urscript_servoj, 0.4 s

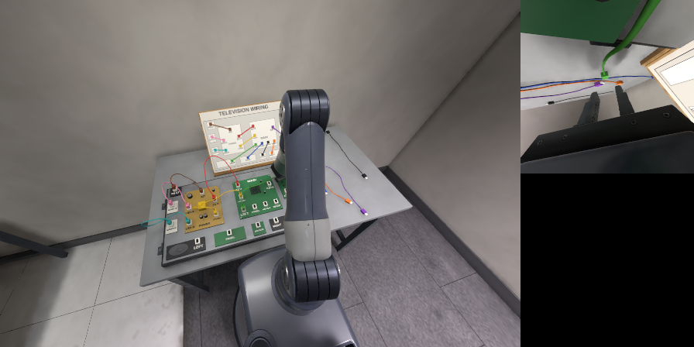R joints 10 52 104 -116 40 -28, 537 -219 61, 46 -68 -57, 82 57 -1, 32. Torso joints 502. Base. Head -15 51. Camera 15 133 722, 61 -16 -78, -26 -97 0
servoj([0.1798, 0.8996, 1.8122, -2.0225, 0.7065, -0.4809])
rq_move(181)
set_torso([0.502])
set_base([0.000, 0.000, 0.0000])
set_head([-0.2622, 0.8886])

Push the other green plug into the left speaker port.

servoj([0.1965, 0.9238, 1.7581, -1.9513, 0.6718, -0.5367])
set_base([0.000, 0.000, -0.0001])
set_head([-0.2609, 0.8885])
